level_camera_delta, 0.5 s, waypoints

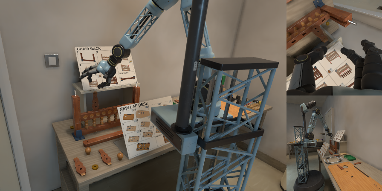R -280 372 1163, -60 77 23, -80 -58 -15, 42, tips 0 -34 176, 30 91 178, 0 31 178, -30 90 178. Base. Camera 1469, 2 35 93, 100 -6 0

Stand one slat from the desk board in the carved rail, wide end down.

R500507499528453474499t500500500m500500500r500500500 B500500500
